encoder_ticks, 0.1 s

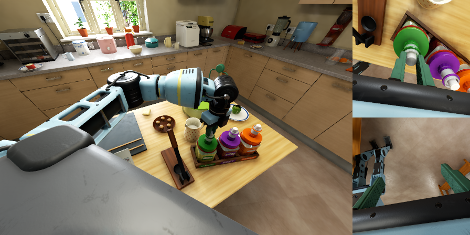R joints 17 103 9 116 -67 107 -151, 285 -460 351, -23 0 -97, 0 -100 0, 110. L joints 100 18 -87 89 -92 92 -51, 475 44 221, -1 0 -100, 84 -54 -1, 20. Torso joints 494. Base. Head 26 44. Camera 118 36 622, 65 32 -70, 44 -90 0
2239,3222,2145,3370,1291,3261,325,110,3189,2251,1054,3062,997,3093,1464,20,494,0,0,2048,2345,2549

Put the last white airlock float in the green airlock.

2239,3222,2145,3370,1291,3261,325,110,3189,2251,1054,3063,996,3092,1465,35,494,0,0,2048,2346,2549
